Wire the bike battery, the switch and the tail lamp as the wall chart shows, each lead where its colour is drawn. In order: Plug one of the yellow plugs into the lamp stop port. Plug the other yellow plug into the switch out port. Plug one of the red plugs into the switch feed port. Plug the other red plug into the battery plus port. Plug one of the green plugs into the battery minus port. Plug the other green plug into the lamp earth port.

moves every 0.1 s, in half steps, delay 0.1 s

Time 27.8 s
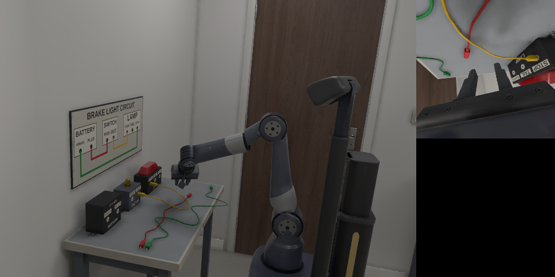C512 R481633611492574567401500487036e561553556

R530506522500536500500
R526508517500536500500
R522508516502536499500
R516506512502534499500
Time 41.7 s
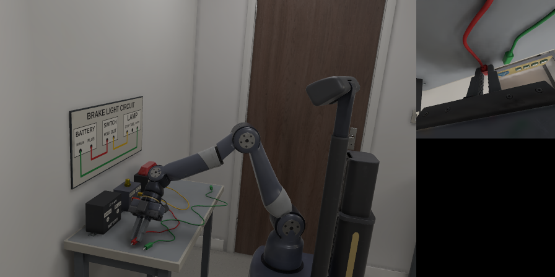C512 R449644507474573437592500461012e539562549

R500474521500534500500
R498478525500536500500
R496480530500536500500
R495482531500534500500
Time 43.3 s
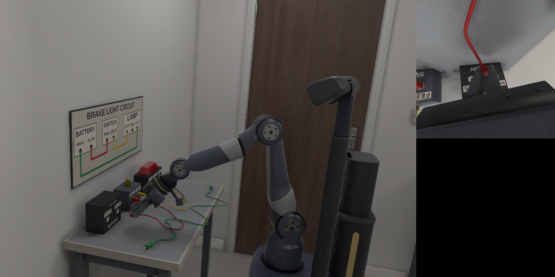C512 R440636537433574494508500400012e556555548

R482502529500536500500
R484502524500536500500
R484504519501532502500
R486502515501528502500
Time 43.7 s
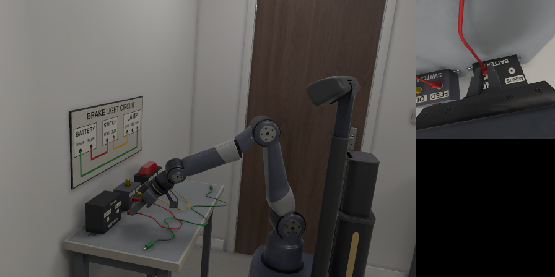C512 R437637541433574509486500401012e552556546

R489502509500520500500
R492502507500512500500
hold
hold
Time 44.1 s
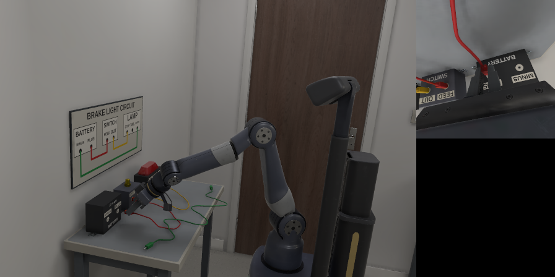C512 R435638543434574516476500403012e549557545

hold
R491500502498500501500
R484502503500500503500
R483502504
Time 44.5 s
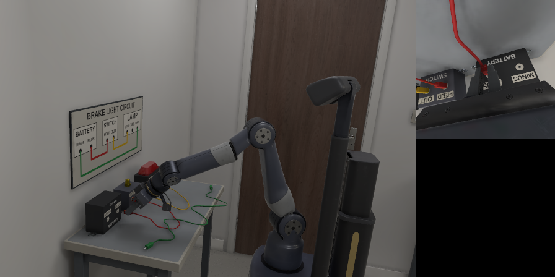C512 R433638543434573516476500403012e548558545

R488498505
R490498504
R490498504
R490500504
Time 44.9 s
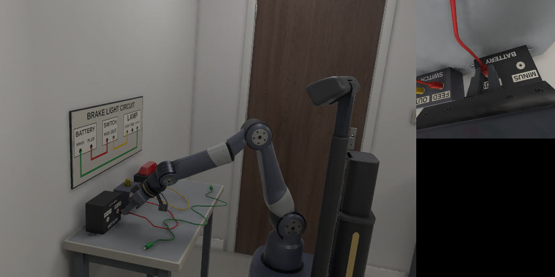C512 R431638543434573516476500403012e545559545

R490500504
R485500505
R485500505500500503500
R484500506
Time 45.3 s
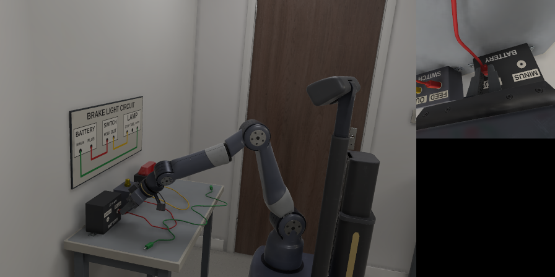C512 R429638544434573516476500403012e544559545

R481500506501500504500
R478500506
R477500507500500506500
hold
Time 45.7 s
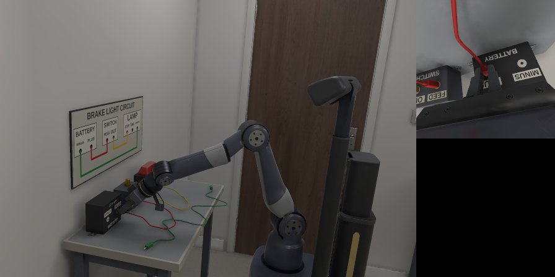C512 R428638544433573516476500403012e543560545

hold
R491500502500500503500
R503500500500500500500
R506498500
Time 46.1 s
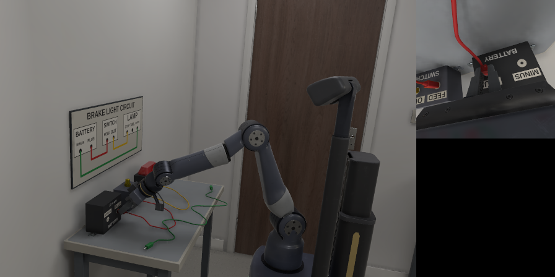C512 R428638544433573516476499403012e544560545

hold
hold
R504500502500500500512
hold
hold
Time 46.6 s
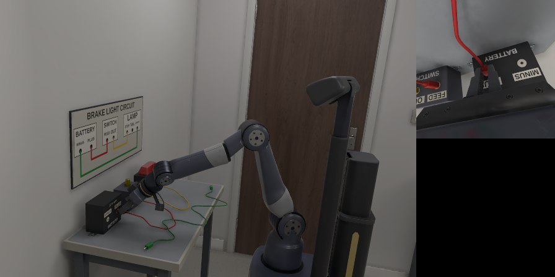C512 R428638544433573516477500403018e544560545

hold
R507492496500498500500
R519484491500494500500
R532480485499486498500
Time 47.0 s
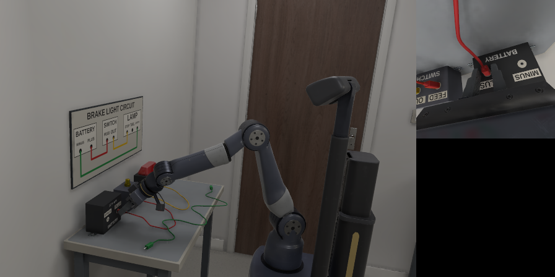C512 R430637543433573515478500402024e546559545

R538478477499474498500
R539480469500466500512
R540484463500464500500
R540488460500464500500
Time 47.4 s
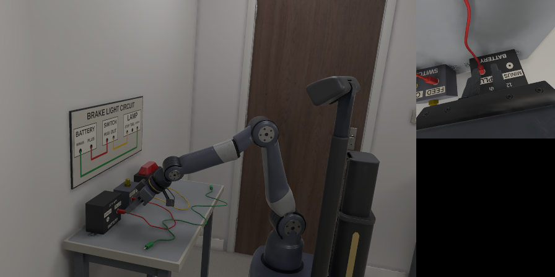C512 R438633536432573499501500400033e555555547

R540490457500464500500
R542492453500462500500
R541496449499462498500
R538498449499464498500
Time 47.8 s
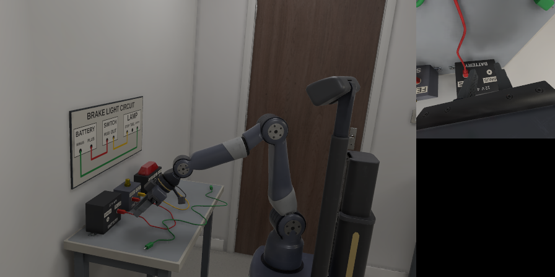C512 R447632526434573481528500404036e562553548

R536500450500464500500
R535504451500462500500
R533504453500462500500
R531504457499462498500
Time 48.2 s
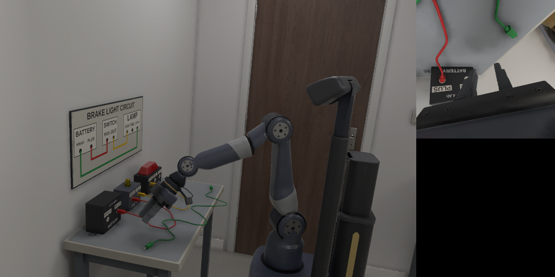C512 R453632517441573466550500413036e564552548

R527506461499462498500
R524508466500464500500
R520510472500464500500
R516510478500464500500
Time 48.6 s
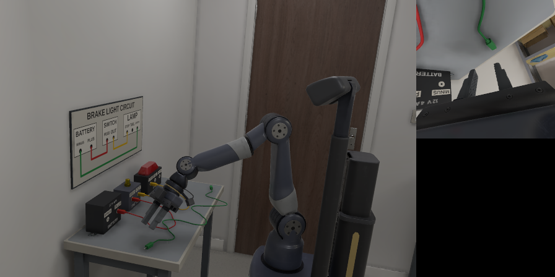C512 R459634508452573451571500430036e561553548

R509510487500470500500
R506508492499476498500
R505506496499484498500
R503502500500490500500
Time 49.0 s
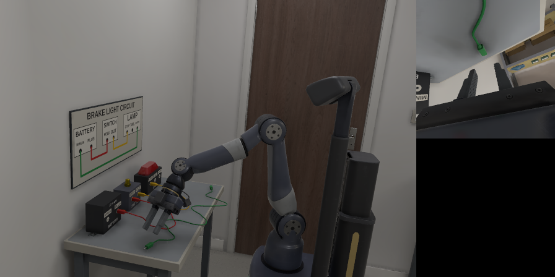C512 R461636505464573442585500447036e557554548

hold
hold
hold
R500508500
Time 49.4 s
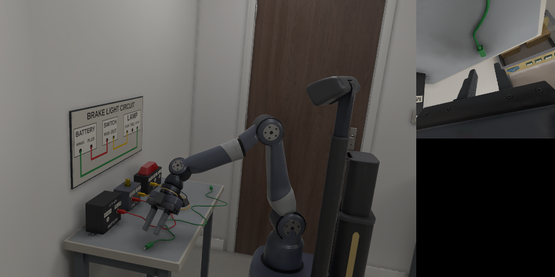C512 R461636505465573441586500449036e556554548

R499520498500498500500
R499532498500496500500
R502538499498496501500
R502536499
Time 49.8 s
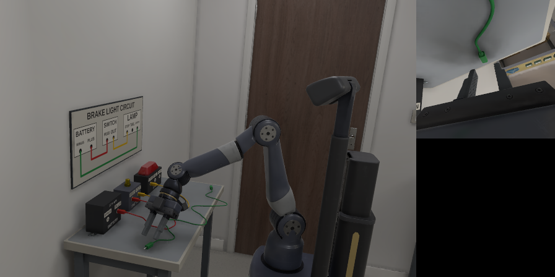C512 R460643505467573441587500451036e552556547

R500528500
R501520502
R501510502
R501504502
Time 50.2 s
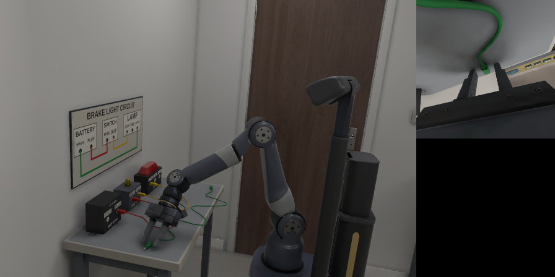C512 R460648505466573440587500451036e550557547

hold
R501500502500498500500
R501500502500498500464
hold
hold
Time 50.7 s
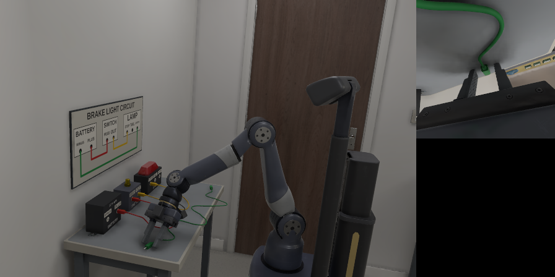C512 R460648505467573440587500452031e549557547

hold
hold
hold
R503498500500502500500
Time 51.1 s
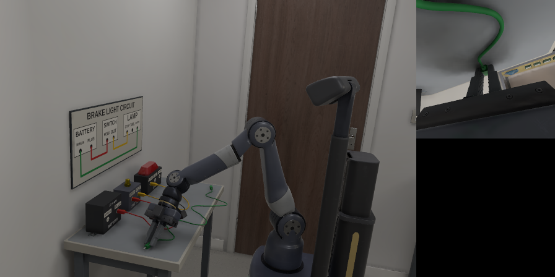C512 R460648505467573440587500451012e549557547

R501488502500506500500
R497476503500512500500
R492468507500522500500
R489468512500532500500
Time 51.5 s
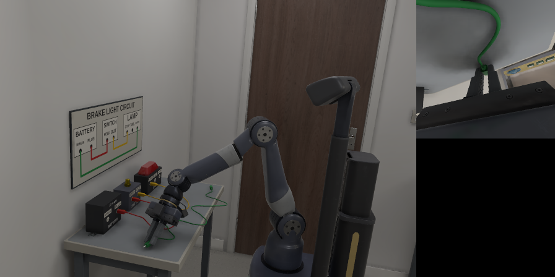C512 R460645505463573443584500446012e553555547

R486472515500536500500
R482476519500538500500
R477480522500538500500
R473482524501538502500
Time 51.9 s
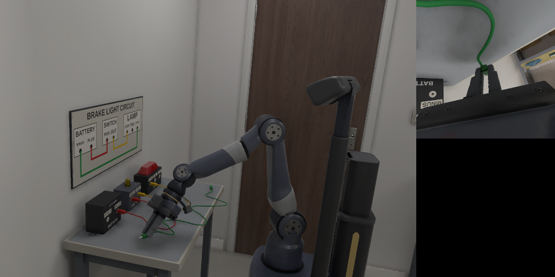C512 R456639508449573454566499425012e559554547

R471486525503536500500
R470488526502538499500
R467492529500538500500
R465494527500538500500
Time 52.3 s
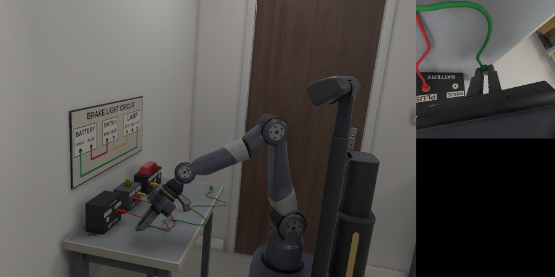C512 R449636514439574471543500410012e559554546

R465496527500538500500
R463496527500538500500
R464500526500538500500
R466502524501538502500
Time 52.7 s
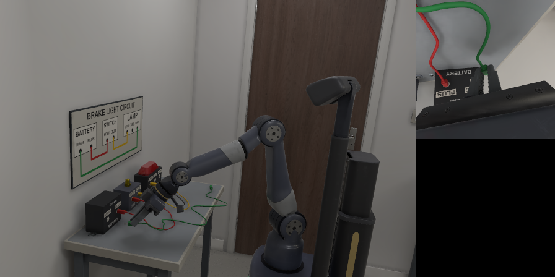C512 R441636519434574489517500401012e554555543

R467504523501538502500
R469502522501536502500
R475502517500534503500
R479504513498530501500
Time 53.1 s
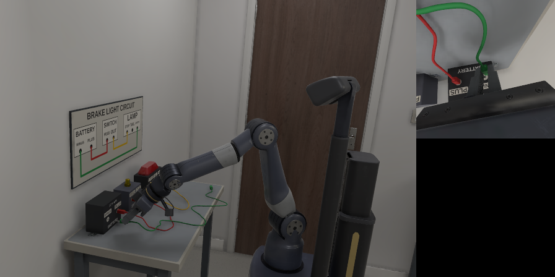C512 R434637524433573509487500401012e547558540

R484504509500520500500
R490502504500510500500
R497500503500506500500
R500500503500502500500
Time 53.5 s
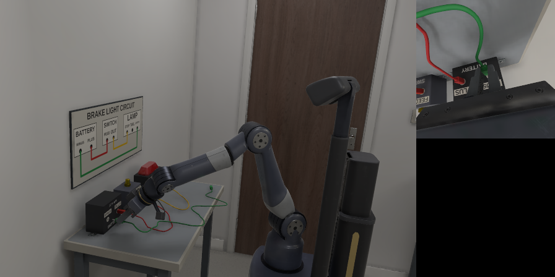C512 R431638525434574516477500403012e544560538

hold
R501498502
R501498502
R491498502
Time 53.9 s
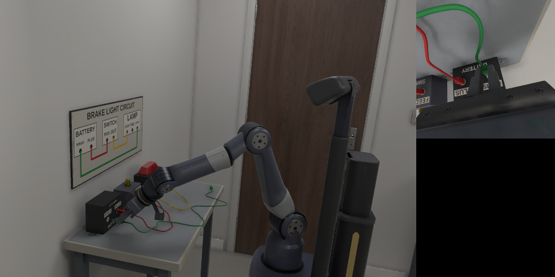C512 R431638525434574516476500403012e544560538

R483500504498500501500
R483500504
R488500505
R490498504
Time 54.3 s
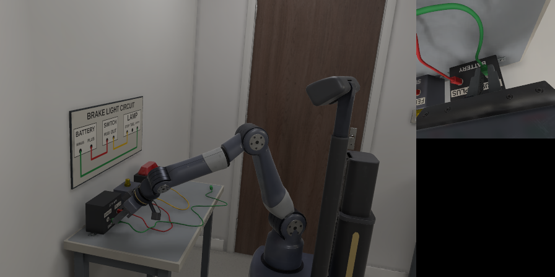C512 R427638526434573516476500403012e541562538

R490498504
R488498505
R487498506
R487500506
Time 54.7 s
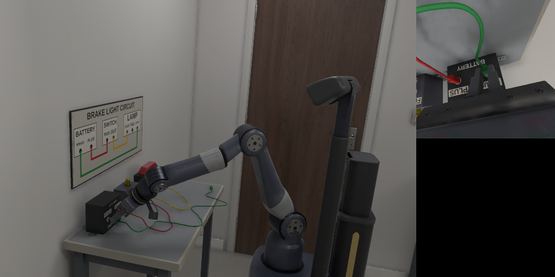C512 R425638526434574516476500403012e539563538

R485500505500500503500
R484500506501500504500
R483500504
R480500507500500506500
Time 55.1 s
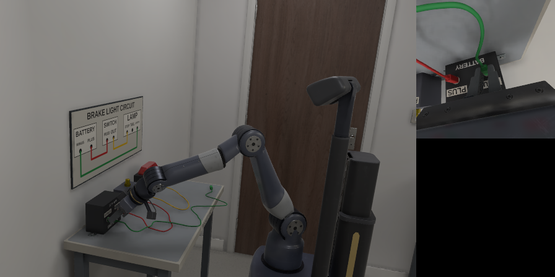C512 R424638526434573516476500403012e538563538

R477500507
R475500508
hold
hold
R490500504500500503500
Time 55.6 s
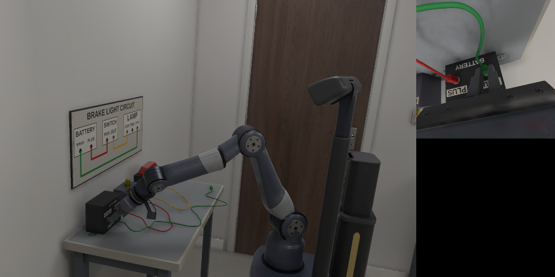C512 R424638526434573516477500403012e538564538

R503500500498500501500
R506498500500500500500
R506498500
hold
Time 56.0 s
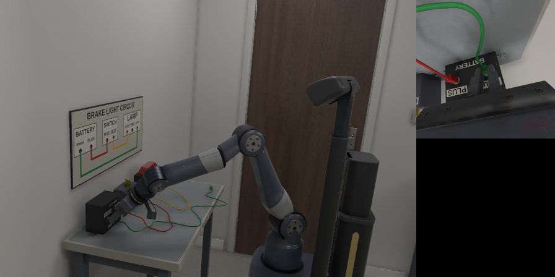C512 R424638526434573516477500403012e539563538

hold
R504498502500500500512
hold
hold
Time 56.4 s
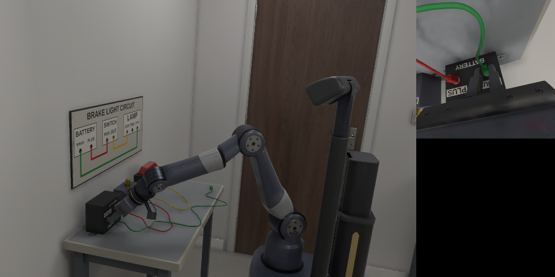C512 R424638526434573516477500403024e539563538

hold
R511494504499502498500
R526486512499504498500
R546480529498512501500
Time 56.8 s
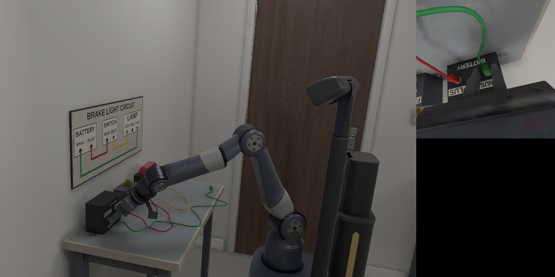C512 R427637527434574516475500403024e541562539

R561478553501526502500
R571482573500532500512
R572486580500530500500
R571488584500526500500
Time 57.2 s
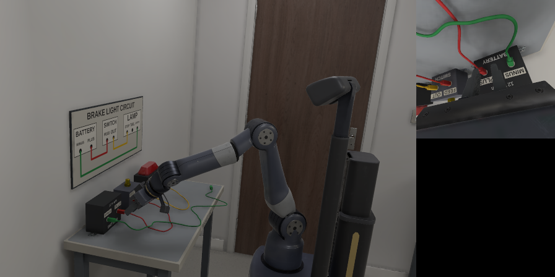C512 R441633541438573529457499410033e552556543

R568492584500524500500
R566494586502522499500
R565496587502522499500
R563496588500522500500
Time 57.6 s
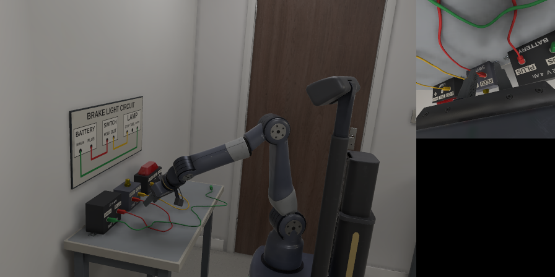C512 R457632562445573540441499420036e563552548

R562496587500520500500
R562498587500520500500
R563500588502520499500
R562500587502518499500
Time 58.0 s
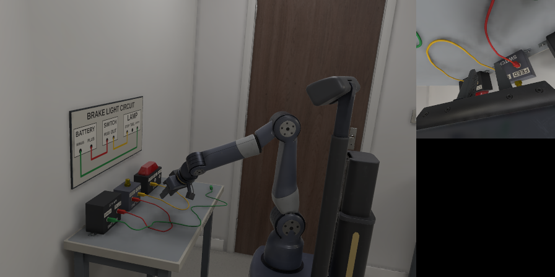C512 R468632578451573547431499428036e573551551

R562500589500518500500
R560500588500520500500
R559502586500520500500
R559502589502520499500
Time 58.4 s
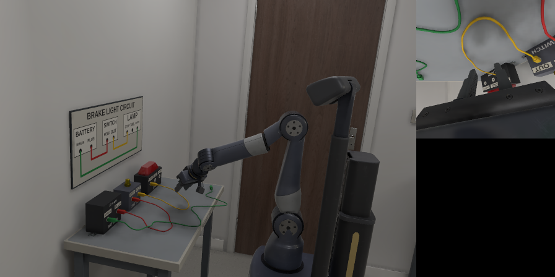C512 R483632600458573554420499439036e580550552

R559502589502520499500
R559502589500522500500
R559504589500522500500
R559506589500524500500
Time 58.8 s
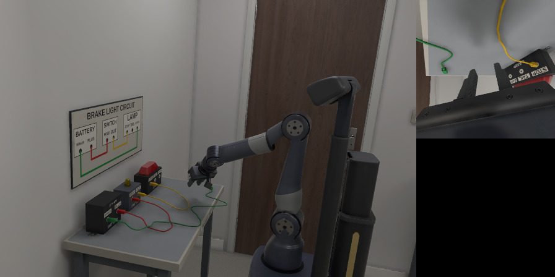C512 R494633617466573559413499451036e582550552

R559506589502524499500
R556506589502528499500
R556508589502532499500
R547510573500532500500
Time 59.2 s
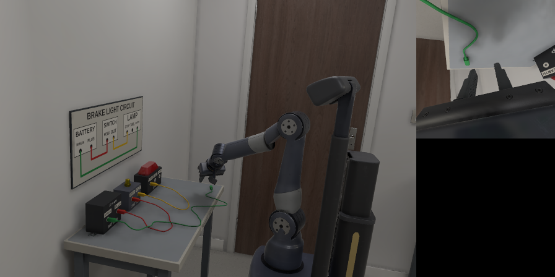C512 R507635636479574564405500470036e578550555

R533510551500530500500
R519508531502526499500
R509506513502518499500
R503502503
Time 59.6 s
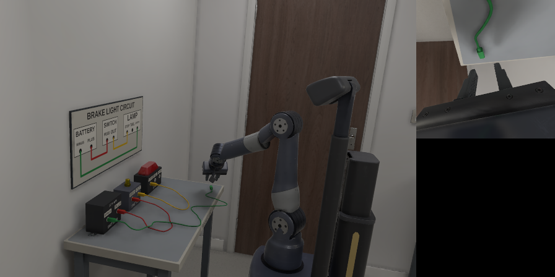C512 R512637644492574567401500488036e574551559

hold
hold
R500500500
R500500500500502500500
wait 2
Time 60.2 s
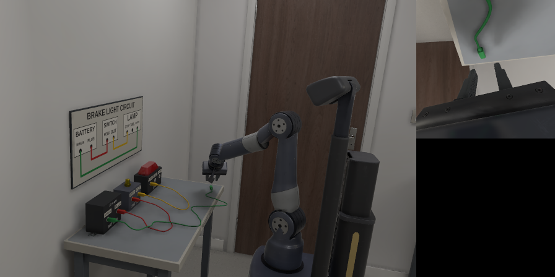C512 R512637644493574567401500489036e573551559

R501508504
R501520507
R502532509501502502500
R502538506501504502500
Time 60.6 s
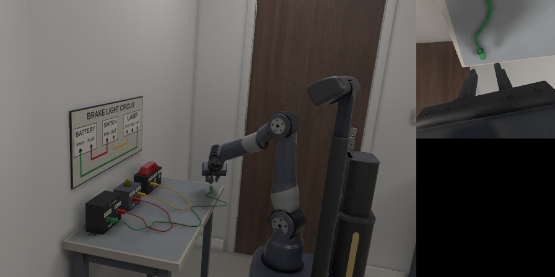C512 R512640645493574567401500490036e571551561

R501536504
R501530502
R500520500
R500510500
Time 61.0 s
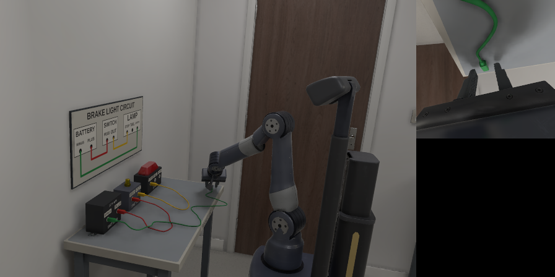C512 R512647646494573568400500491036e568552564

R500504500
hold
hold
R500500500500500500464
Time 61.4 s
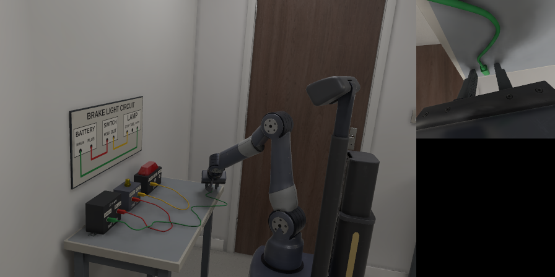C512 R512648646494573568400499491036e567553564

hold
hold
R503500500
hold
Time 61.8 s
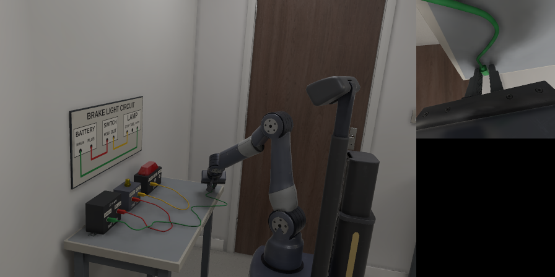C512 R512648646493573568400499491012e567553564

hold
R500498500
R497488500500494500500
R493476501500488500500
R486470499500478500500
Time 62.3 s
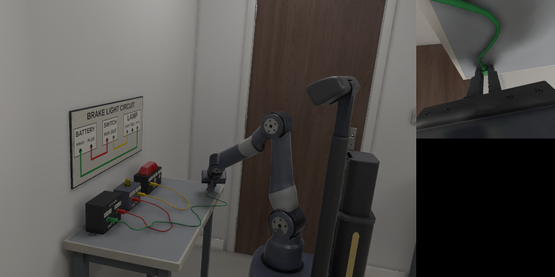C512 R511646646491573568401499487012e569552563

R477472498500470500500
R466474498500466500500
R458478497500464500500
R449480496500464500500
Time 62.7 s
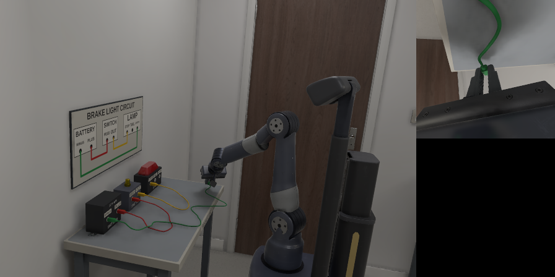C512 R505640645477573564406500467012e572551561

R446482496498464501500
R441486496498464501500
R436488497500462500500
R434494497500464500500
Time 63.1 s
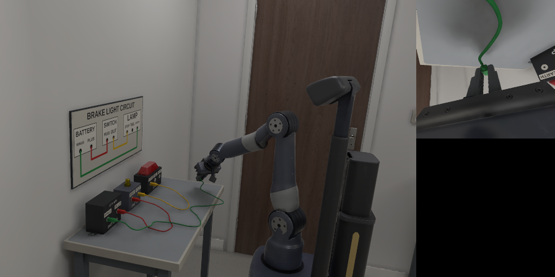C512 R493637645461573556418499443012e570552563

R432494498500464500500
R434498497500464500500
R434498497500462500500
R435500498500462500500
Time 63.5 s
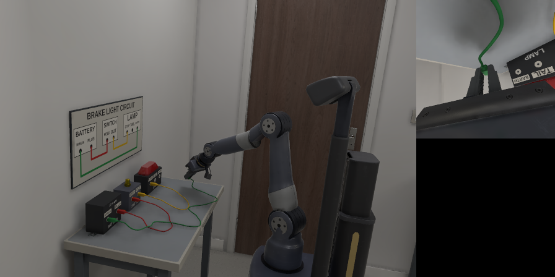C512 R477636644446573542439500421012e564554569

R439502497498464501500
R445504497498464501500
R450506501500464500500
R459506501501468502500
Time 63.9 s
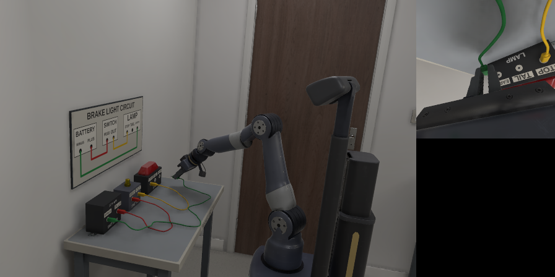C512 R466637644438574528459499409012e557558576

R469504503501472502500
R481502503500480500500
R489502502500488500500
R494502500
